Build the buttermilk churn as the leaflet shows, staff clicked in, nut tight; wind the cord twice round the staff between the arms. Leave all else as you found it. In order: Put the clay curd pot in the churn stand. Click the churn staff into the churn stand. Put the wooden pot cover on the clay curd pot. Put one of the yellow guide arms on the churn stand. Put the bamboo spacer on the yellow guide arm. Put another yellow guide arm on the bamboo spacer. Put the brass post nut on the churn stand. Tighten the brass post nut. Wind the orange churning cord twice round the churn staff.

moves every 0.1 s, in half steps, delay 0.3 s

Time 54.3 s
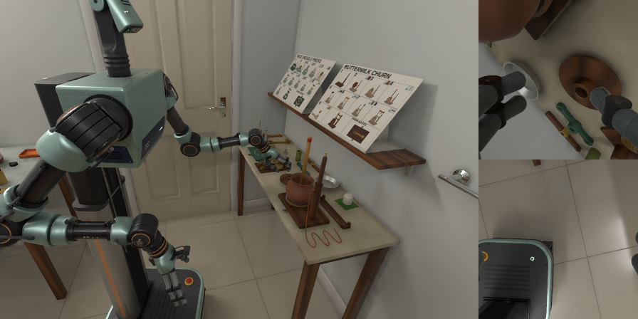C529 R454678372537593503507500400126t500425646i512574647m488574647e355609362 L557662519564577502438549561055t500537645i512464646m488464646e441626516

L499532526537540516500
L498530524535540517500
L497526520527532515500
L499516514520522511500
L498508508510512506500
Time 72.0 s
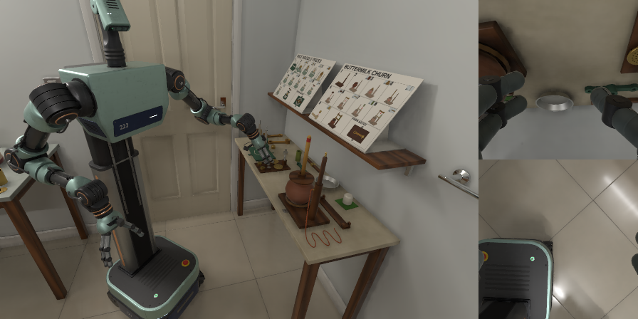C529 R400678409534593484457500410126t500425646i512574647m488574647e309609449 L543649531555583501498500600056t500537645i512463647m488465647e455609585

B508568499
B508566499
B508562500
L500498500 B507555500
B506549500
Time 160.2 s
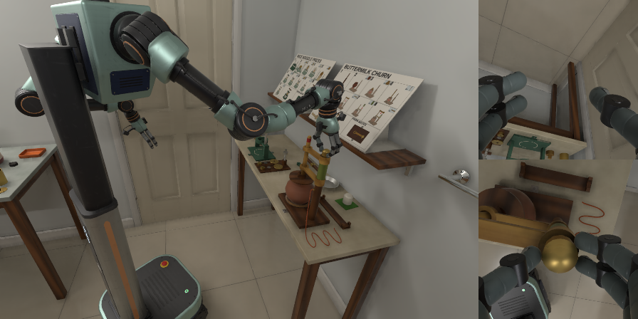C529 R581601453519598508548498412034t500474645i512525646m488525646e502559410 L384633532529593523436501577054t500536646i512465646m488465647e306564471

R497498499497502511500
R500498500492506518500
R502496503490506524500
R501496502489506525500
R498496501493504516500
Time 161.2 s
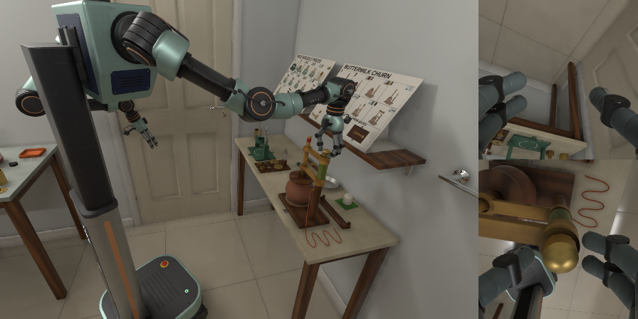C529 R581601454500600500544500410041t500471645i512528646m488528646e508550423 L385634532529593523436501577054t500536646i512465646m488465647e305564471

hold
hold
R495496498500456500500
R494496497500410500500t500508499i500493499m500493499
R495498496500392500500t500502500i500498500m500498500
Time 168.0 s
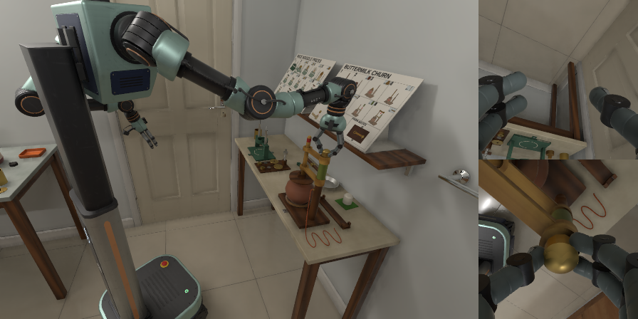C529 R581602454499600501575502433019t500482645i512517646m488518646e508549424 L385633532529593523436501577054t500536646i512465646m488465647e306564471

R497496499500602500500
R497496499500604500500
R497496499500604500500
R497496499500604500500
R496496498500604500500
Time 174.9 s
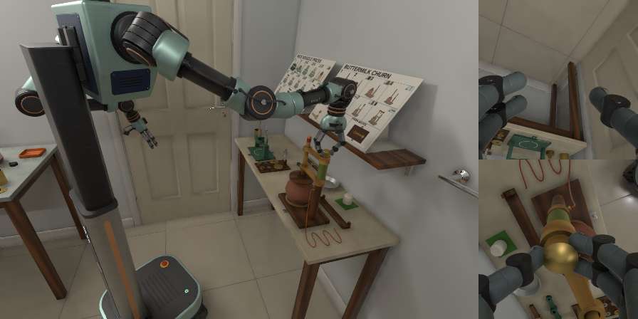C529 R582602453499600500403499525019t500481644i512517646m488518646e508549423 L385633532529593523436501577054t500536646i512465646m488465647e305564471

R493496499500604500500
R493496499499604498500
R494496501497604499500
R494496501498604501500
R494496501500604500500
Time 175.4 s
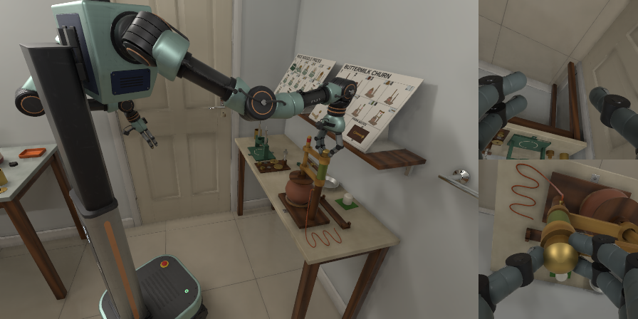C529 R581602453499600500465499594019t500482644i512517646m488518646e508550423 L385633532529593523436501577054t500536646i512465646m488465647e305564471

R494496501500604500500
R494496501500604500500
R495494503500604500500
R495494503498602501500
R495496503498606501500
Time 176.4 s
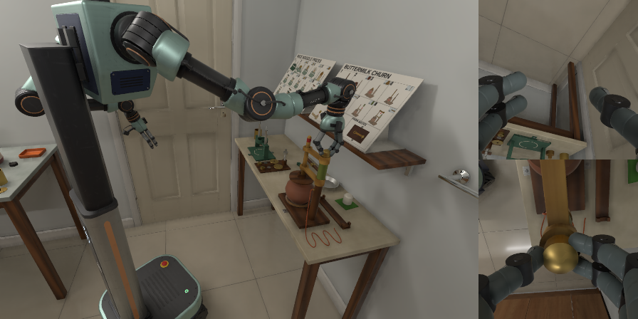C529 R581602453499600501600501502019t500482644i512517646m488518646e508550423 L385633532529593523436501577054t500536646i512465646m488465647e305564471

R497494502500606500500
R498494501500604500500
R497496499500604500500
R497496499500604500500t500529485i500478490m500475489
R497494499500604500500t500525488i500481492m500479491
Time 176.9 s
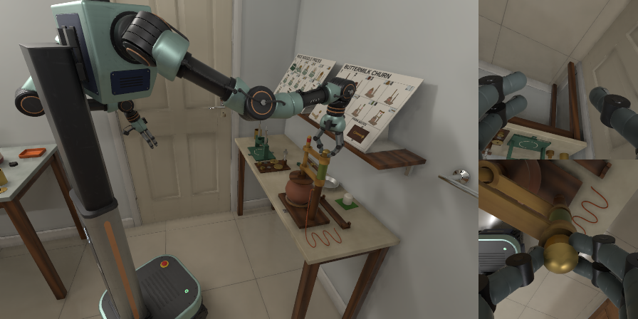C529 R581602454499600500559501419019t500482644i512517646m488518646e508550424 L385633532529593523436501577054t500536646i512465646m488465647e305564471

R497494499500602500500t500522490i500483493m500481492
R497496499500602500500
R497496499500604500500t500523490
R497496499500596500500
R496496500500560500500
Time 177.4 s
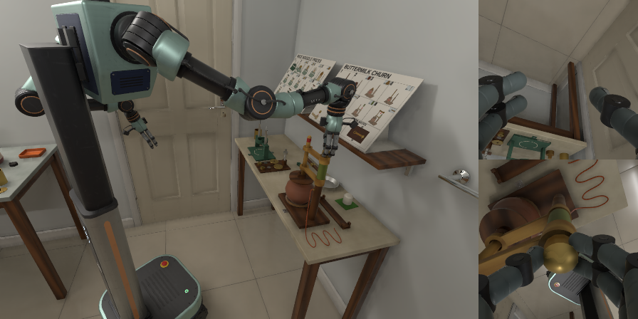C529 R582602453499600500469500405019t500481645i512517646m488518646e508549424 L385633532529593523436501577054t500536646i512465646m488465647e305564471

R496496500500524500500
hold
hold
hold
hold
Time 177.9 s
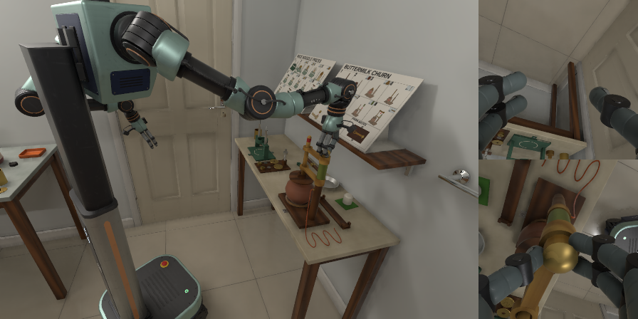C529 R582602453499600500423500436019t500481645i512517646m488518646e508549424 L385633532529593523436501577054t500536646i512465646m488465647e306564471

Rt500512496i500491497m500490497
Rt500501500i500499500m500499500
Rt500499500i500501500m500501500
Rt500498500i500503500m500503500
Rt500497500i500504500m500504500
Rt500497500
R497496499i500503500
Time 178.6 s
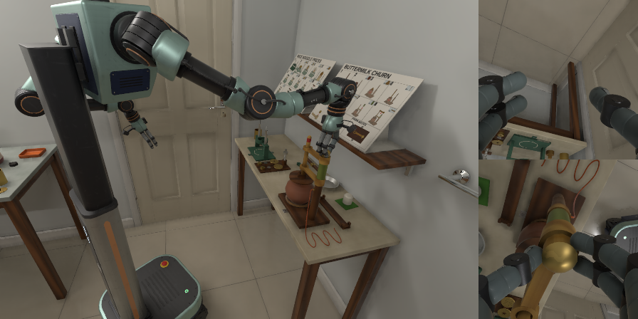C529 R582602453499600500423500436024t500478645i512519646m488520647e508549424 L384633532529593523436501577054t500536646i512465646m488465647e306564471

Rt500498500i500503500m500502500
Rm500502500
Rt500499500
R497498499499478498500t500499500i500501500
R496498500499436498500
R497498502502408499500
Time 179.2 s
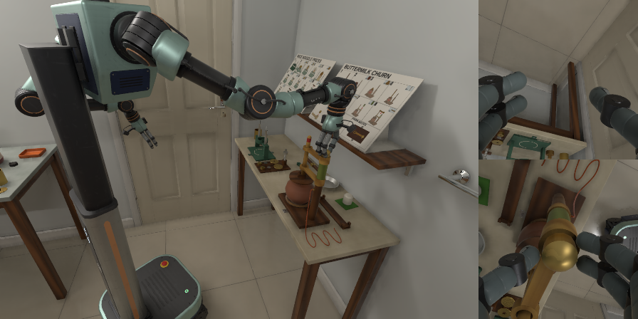C529 R582602453499600500423500436032t500475646i512524646m488524647e508549424 L384633532529593523436501577054t500536646i512465646m488465647e306564471

R497496502502398499500
R496496500502396499500
R495498498500396500500
R496498498500396500500
R496498500502396499500
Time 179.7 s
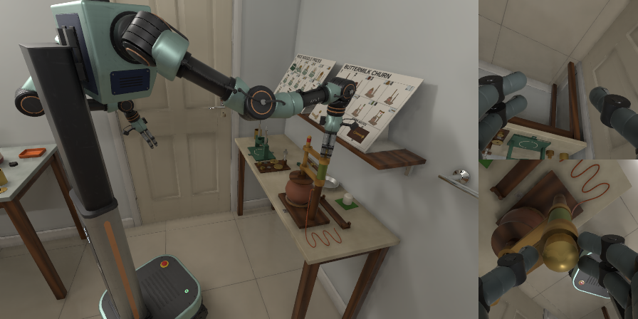C529 R582602454500600501480501402033t500474646i512525646m488525647e508550424 L384633532529593523436501577054t500536646i512465646m488465647e306564471

R496496500502396499500
R496496500502396499500
R497496499500398500500
R496498498500394500500
R495498498502398499500
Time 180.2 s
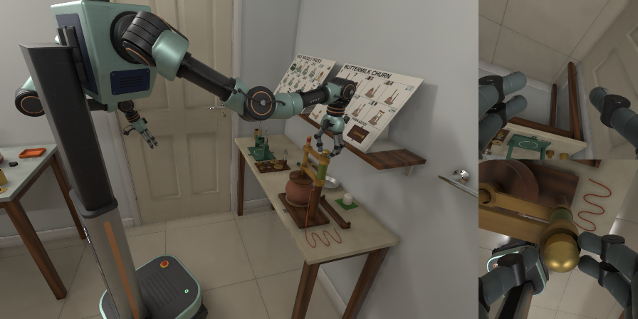C529 R581602454499600501568501427033t500474646i512525646m488525647e508550423 L384633532529593523436501577054t500536646i512465646m488465647e306564471

R495498498502396499500
R496498498502396499500
R496496498502396499500
R496496498502396499500
R497498499500396500500
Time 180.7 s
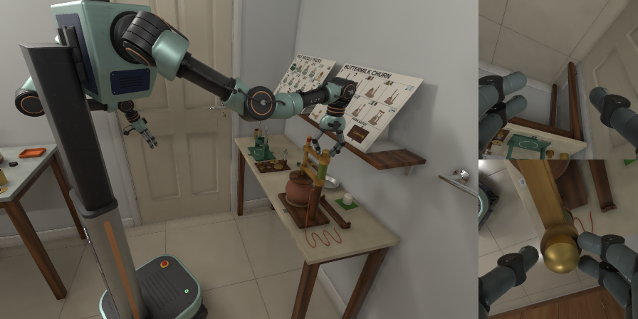C529 R581602453498600501599501514033t500474646i512525646m488525647e508550423 L384633532529593523436501577054t500536646i512465646m488465647e306564471

R499498498500398500500
R499496498502396499500
R498496497502394499500
R497498499501394497500
R497498499501396497500
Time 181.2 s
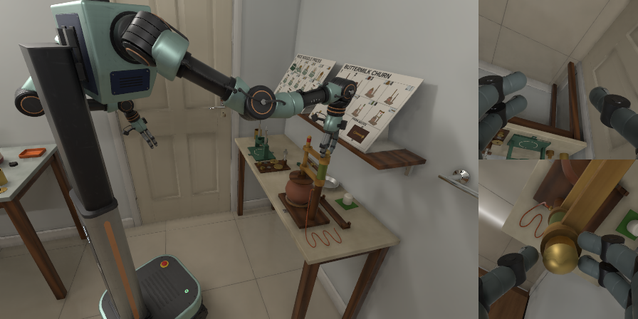C529 R581602453498600501547501588033t500474646i512525646m488525647e508549424 L384633532529593523436501577054t500536646i512465646m488465647e306564471

R499498498500396500500
R499496498500396500500
R498498501502396499500
R498498501502396499500
R500496500500396500500
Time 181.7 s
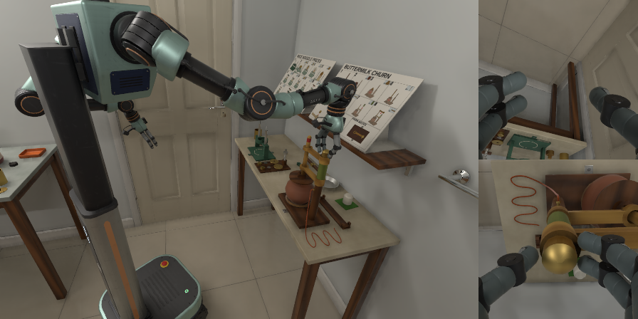C529 R581602453498600500454499589034t500474646i512525646m488525647e508549424 L384633532529593523436501577054t500536646i512465646m488465647e306564471

R498496501500396500500
R497498502502396499500
R498498501502418499500
R497496499500458500500
R497496499
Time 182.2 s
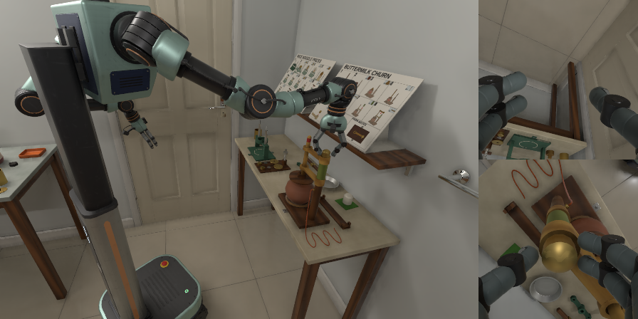C529 R582602453499600500401499514034t500474646i512525646m488525647e508549424 L384633532529593523436501577054t500536646i512465646m488465647e306564471

hold
hold
Rt500505500i500495500m500495500
hold
Rt500505500m500495500
Rt500505500i500495500m500494500
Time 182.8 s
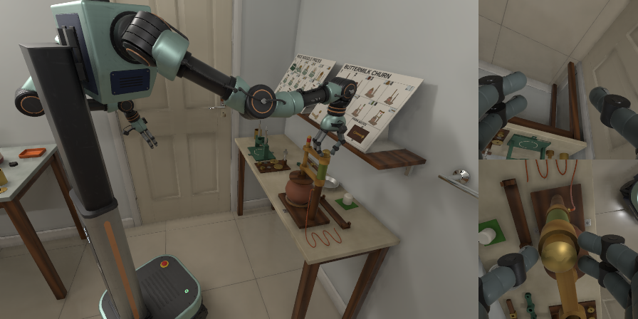C529 R582602453499600500401499486033t500474646i512525646m488525647e508549424 L384633532529593523436501577054t500536646i512465646m488465647e306564471

Rt500500499i500495500
Rt500507498i500496499m500495498
Rt500520492i500487495m500486494
Rt500531484i500479490m500477489
R497498499499524498500t500533481i500477489m500475488
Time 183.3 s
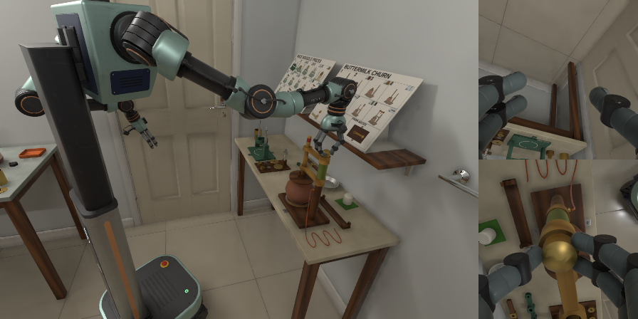C529 R582602453499600500401499486022t500479645i512518647m488518647e508549424 L384633532529593523436501577054t500536646i512465646m488465647e306564471

R496496498499564498500t500533482i500476489m500474488
R495496498499592498500
R495496498500604500500
R495496498500606500500
R493496499497606499500
R493496499497602499500
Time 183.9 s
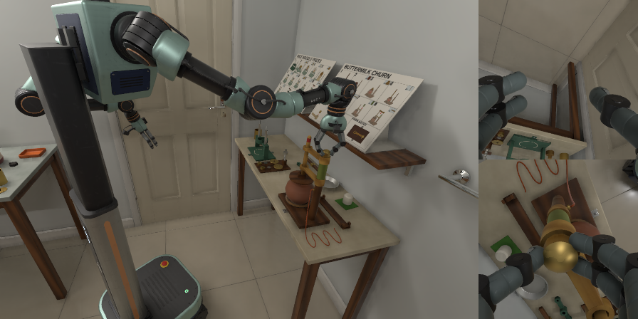C529 R582602453499600499406500534019t500481645i512517646m488517646e508549424 L385633532529593523436501577054t500536646i512465646m488465647e305564471

R493496499497602499500
R493496499497606499500
R493496499497606499500
R494496501500604500500
R494496501500606500500
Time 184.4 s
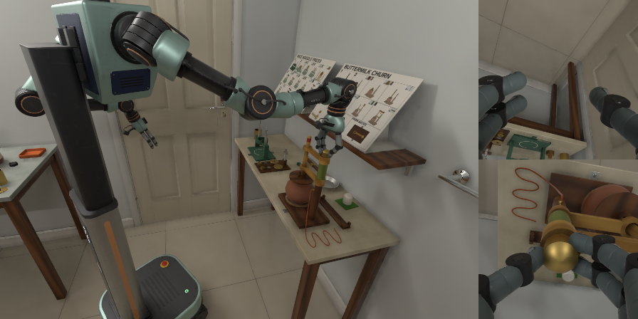C529 R582602453499600499474501597019t500481645i512517646m488518646e508549424 L385633532529593523436501577054t500536646i512465646m488465647e305564471

R494496501497602499500
R494496501497604499500
R495496503498602501500
R495496503498604501500
R495496503498604501500
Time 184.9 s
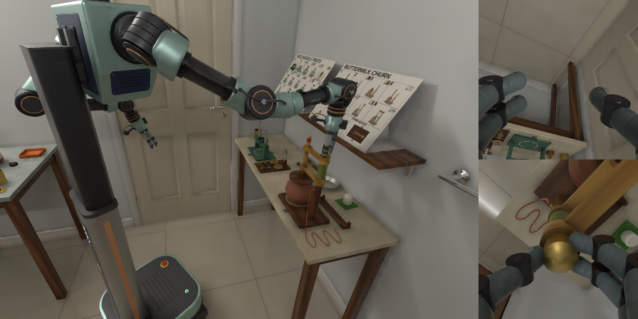C529 R581602453498600499564502577019t500481645i512517646m488518646e508549424 L385633532529593523436501577054t500536646i512465646m488465647e305564471

R495496503498604501500
R495496503498604501500
R497496502498604501500
R497496502498604501500
R497496502498606501500
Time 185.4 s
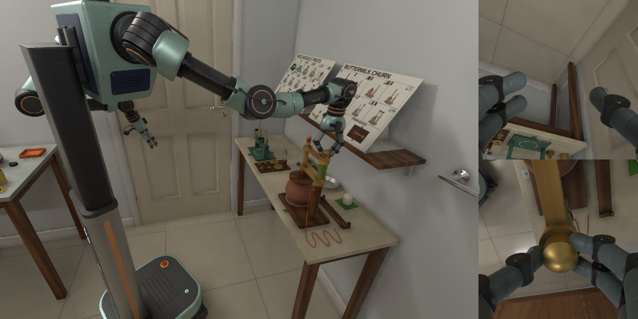C529 R581602453498600500600502492019t500482645i512517646m488518646e508549424 L385633532529593523436501577054t500536646i512465646m488465647e305564471

R497496502499604498500
R498496501499604498500
R498496501500604500500
R498496501500604500500
R497496499500602500500
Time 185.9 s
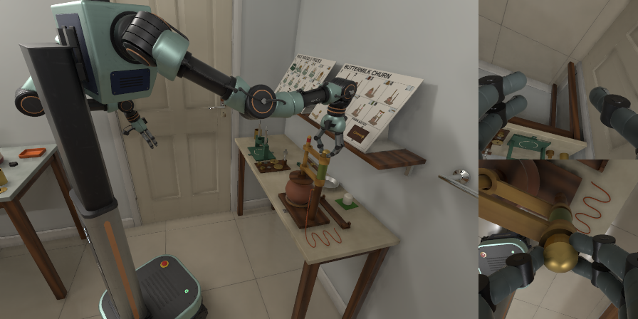C529 R581602454499600500551501414019t500482645i512517646m488518646e508549424 L385633532529593523436501577054t500536646i512465646m488465647e306564471

R497496499500604500500
R497496499500604500500
R497496499498606501500
R497496499498582501500
R497496499499540498500
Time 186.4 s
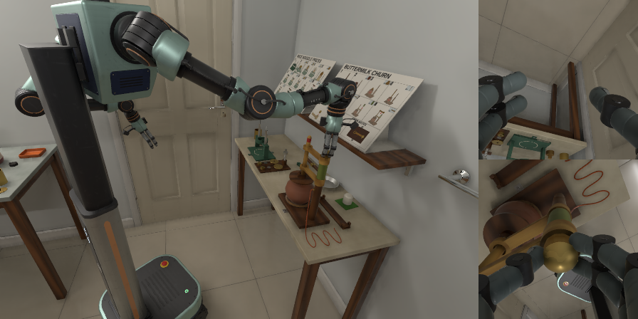C529 R582602453499600501459500409019t500482645i512517646m488518646e508549424 L385633532529593523436501577054t500536646i512465646m488465647e306564471

hold
hold
hold
hold
R497494499
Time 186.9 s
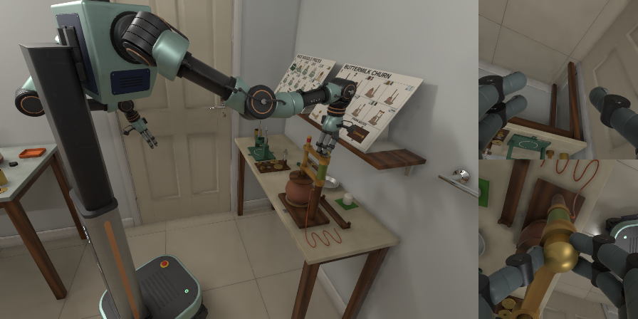C529 R582602453499600500422499437019t500482645i512517646m488518646e508549424 L384633532529593523436501577054t500536646i512465646m488465647e305564471

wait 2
Rt500517493i500487495m500486495
Rt500499500i500499500m500499500
Rt500499500i500501500m500501500
Rt500498500i500502500m500502500
R497496499t500497500i500503500m500503500
Rt500496500i500505500m500505500
Rt500496500i500505500m500505500
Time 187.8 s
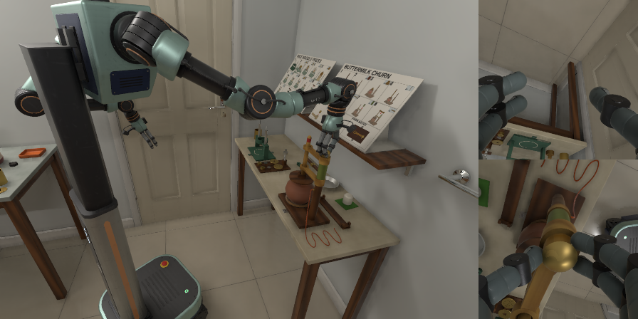C529 R582602453499600500422500437024t500479645i512519646m488520647e508549424 L384633532529593523436501577054t500536646i512465646m488465647e305564471

Rm500503500
hold
hold
R497498499500478500500
R496498500500436500500
R497498502503408501500
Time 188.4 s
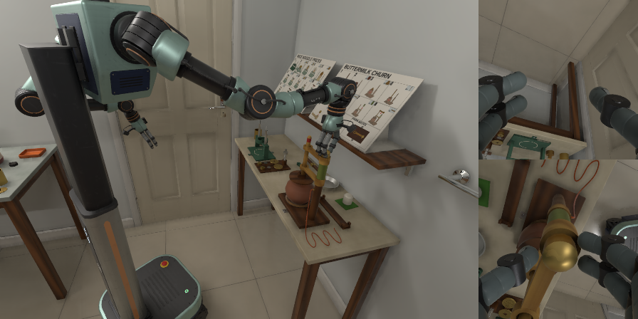C529 R582602453499600500422500437034t500474645i512525646m488525647e508549424 L384633532529593523436501577054t500536646i512465646m488465647e306564471

R497498502503398501500
R496496500502396499500
R496496500502394499500
R496496500500396500500
R496496500500394500500
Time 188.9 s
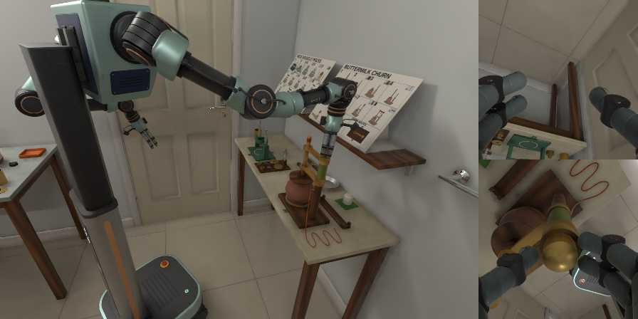C529 R582602454499600501479500402034t500474645i512525646m488525647e508549424 L384633532529593523436501577054t500536646i512465646m488465647e306564471

R496498500502398499500
R495498498502396499500
R496498498502396499500
R496498498500398500500
R496496498500396500500
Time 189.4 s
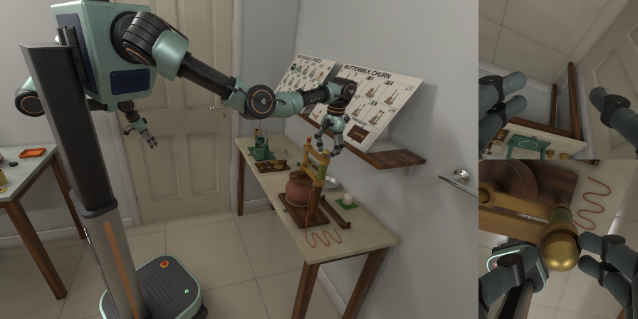C529 R581602454499600501568501427034t500474645i512525646m488525647e508549424 L384633532529593523436501577054t500536646i512465646m488465647e306564471

R496496500500396500500
R495498498503394501500
R495498498503394501500
R498498497502396499500
R498498497500396500500
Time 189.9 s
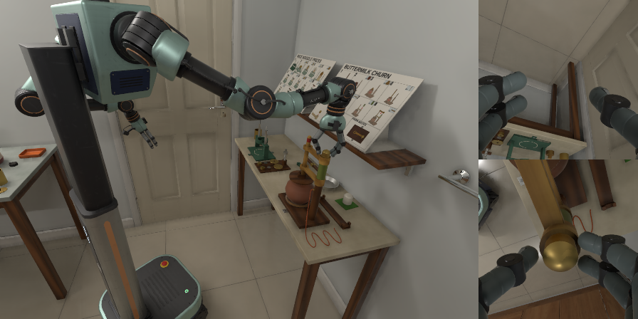C529 R581602453499600500599501513034t500474645i512525646m488525647e508549424 L384633532529593523436501577054t500536646i512465646m488465647e306564471

R498496497500396500500
R497496499502396499500
R497498499502394499500
R497498499500396500500
R499496498500396500500
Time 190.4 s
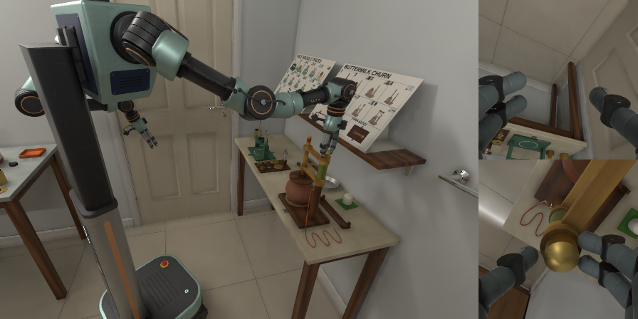C529 R581602453498600500546501589034t500474645i512525646m488525647e508550423 L384633532529593523436501577054t500536646i512465646m488465647e306564471

R499496498502396499500
R499498498502398499500
R498498501500396500500
R498498501500416500500
R498496501500460500500
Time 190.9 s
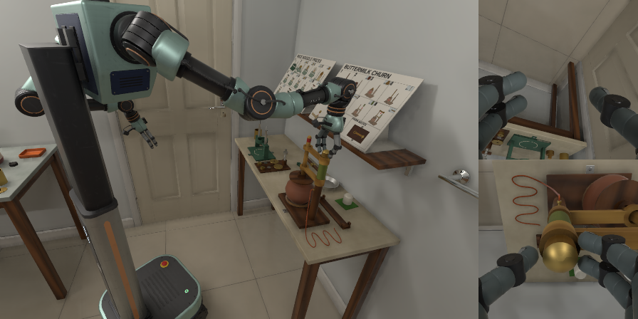C529 R581602453499600500455500589034t500474645i512525646m488525647e508550423 L384633532529593523436501577054t500536646i512465646m488465647e306564471

hold
hold
hold
Rt500508500i500492500m500494500
Rt500509500i500491500
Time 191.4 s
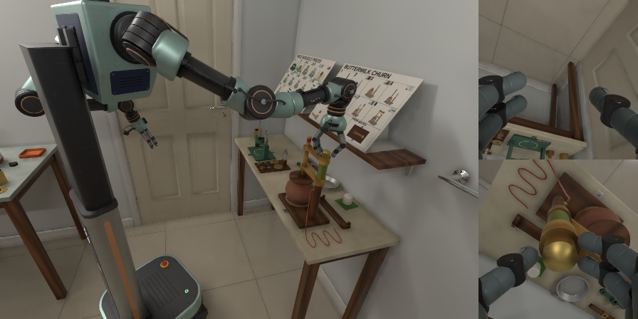C529 R582602453499600499419500559034t500474645i512525646m488525647e508549424 L384633532529593523436501577054t500536646i512465646m488465647e306564471

Rt500504500i500495500m500494500
Rt500499500i500496500m500498500
Rt500512495i500491497m500490496
Rt500526488i500482493m500481492
R497498499t500534481i500476488m500474488
Rt500533482i500477489
R496496500500520500500m500474489
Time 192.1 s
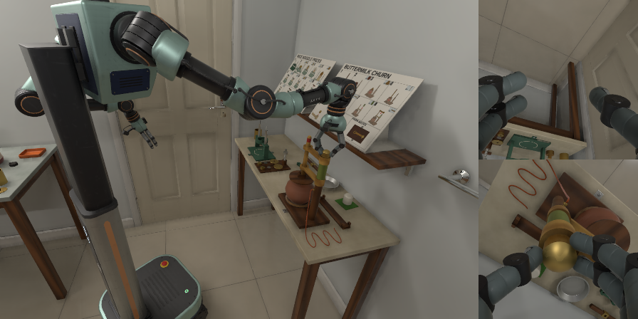C529 R582602453499600499419500559020t500480645i512517646m488519646e508549424 L384633532529593523436501577054t500536646i512465646m488465647e306564471

R496496500500560500500t500531483
R496496500499588498500
R494496501499598498500
R494496501499598498500
R496496500500600500500
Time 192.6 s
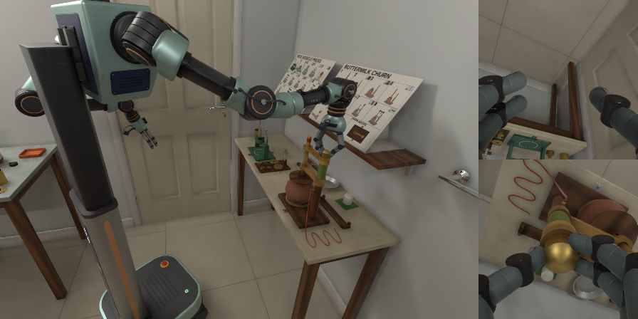C529 R581602453499600500447500585019t500482644i512516646m488519646e508549424 L384633532529593523436501577054t500536646i512465646m488465647e306564471

R496496500500598500500
R496496500498600501500
R497496502497600499500
R497496502497600499500
R497496502499598498500
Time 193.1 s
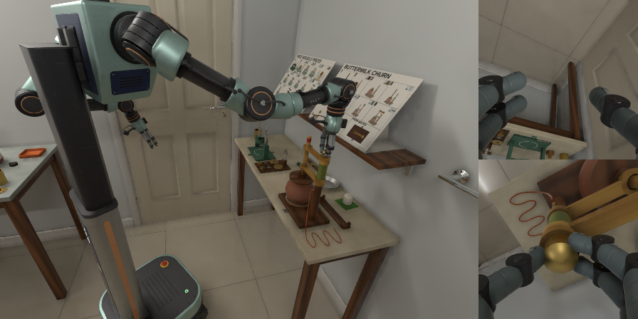C529 R581602453499600500533501594019t500482644i512516646m488519646e508550423 L384633532529593523436501577054t500536646i512465646m488465647e306564471

R497496502500596500500
R497496499500586500500
R497496499500566500500
R497496499500548500500
R497496499498544501500
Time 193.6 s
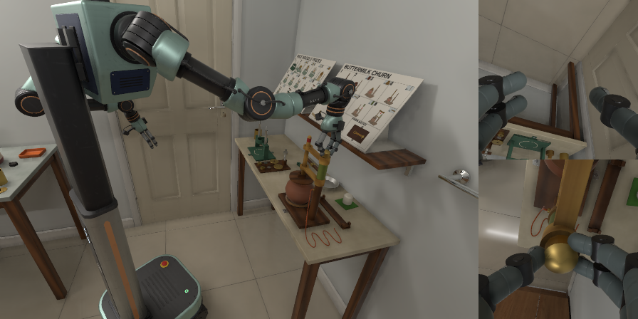C529 R581602453499600500594501535019t500482644i512516645m488519646e508550424 L384633532529593523436501577054t500536646i512465646m488465647e306564471

R497496499498538501500
R496496498500526500500
R496496498500518500500
R496496498500514500500
R496496498500514500500
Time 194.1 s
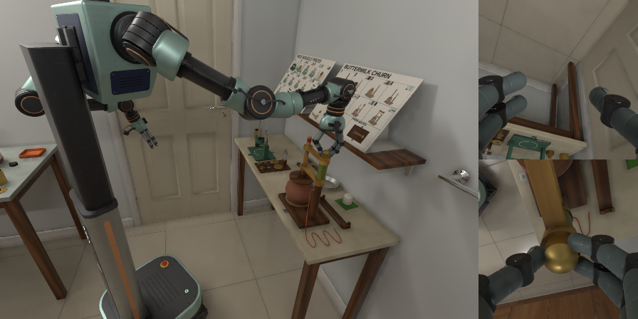C529 R581602454499600500600501499019t500482644i512516645m488519646e508550424 L384633532529593523436501577054t500536646i512465646m488465647e305564471

R496496498500514500500
R496496498500516500500
R496496498500516500500m500473488
R496496498500514500500
R496496498500514500500
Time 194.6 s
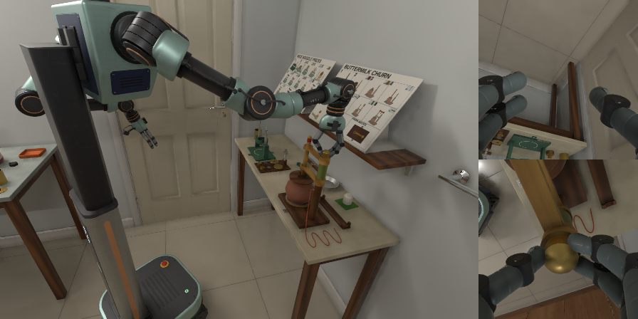C529 R581602454499600500599501486018t500482644i512516645m488519646e508550424 L384633532529593523436501577054t500536646i512465646m488465647e305564471

R496496498500516500500
R496496498500516500500
R496496498500514500500
R496496498500514500500
R496496498500500500500
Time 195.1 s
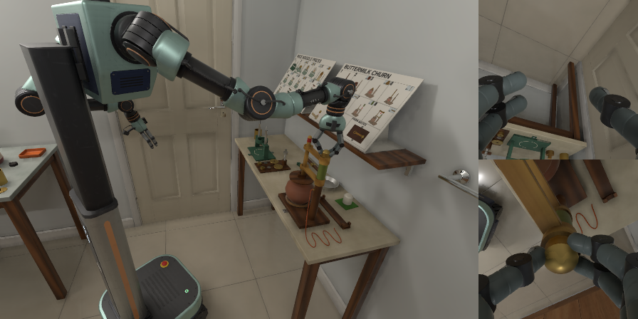C529 R581602454499600500596501473018t500482644i512516645m488519646e508550424 L384633532529593523436501577054t500536646i512465646m488465647e305564471

hold
hold
hold
hold
R496496498500516500500
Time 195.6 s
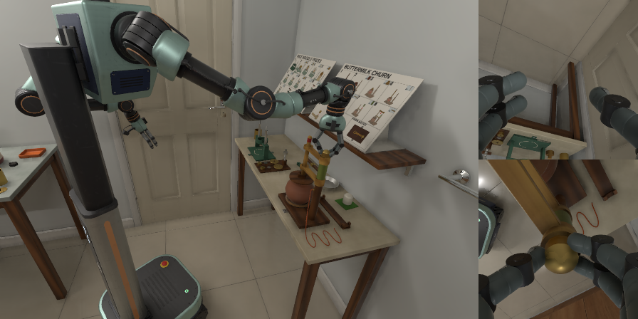C529 R581602454499600500596501471018t500482644i512516645m488519646e508550424 L384633532529593523436501577054t500536646i512465646m488465647e305564471

R497496499500534500500
R497496499500542500500
R496496498500540500500
R496496498500526500500
hold
hold
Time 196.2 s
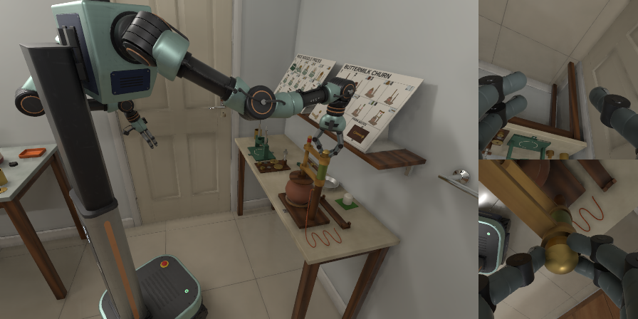C529 R581602454499600500585501448018t500482644i512515645m488520646e508549424 L385633532529593523436501577054t500536646i512465646m488465647e305564471

R495496498500514500500
R495496498500522500500
R495496498500518500500
Rt500530484i500480491m500471487
hold
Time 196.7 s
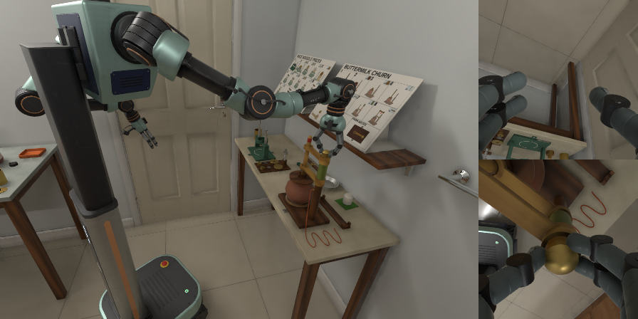C529 R582602454499600500578501438018t500482644i512515645m488520646e508549424 L385633532529593523436501577054t500536646i512465646m488465647e305564471

hold
Rt500516493i500489496m500485495
Rt500501500i500499500m500499500
Rt500499500i500501500m500501500
Rt500497500i500502500m500502500
R494498497t500497500i500503500m500503500
Rt500492500i500509500m500507500
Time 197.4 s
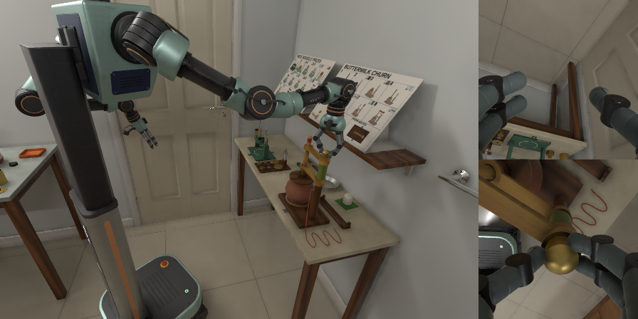C529 R582602454499600500577500436022t500480645i512517646m488522647e508549424 L385633532529593523436501577054t500536646i512465646m488465647e305564471

Ri500511500
Rt500494501i500510500
R498498501i500504500
hold
R497492499t500499500
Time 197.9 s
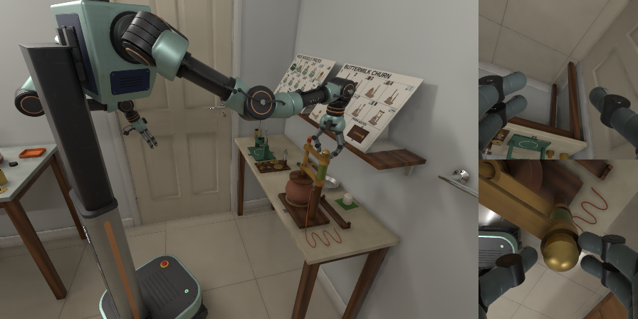C529 R581602454499600500576501435039t500472645i512528646m488529647e508550424 L384633532529593523436501577054t500536646i512465646m488465647e305564471

R497486499
R496474498502500499500
R495458496503502498500
R490456487508506493500
R482464476515510487500
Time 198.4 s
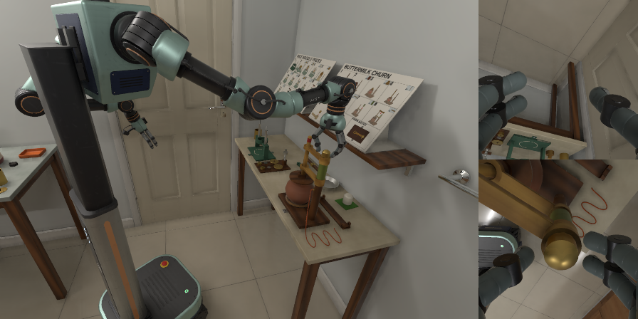C529 R581600454499600500576501435042t500470646i512529646m488529647e508549424 L384633532529593523436501577054t500536646i512465646m488465647e306564471

R475482468520514479500
R469500465522518474500
R463516468520518470500
R460528474519518469500
R461536480518518467500
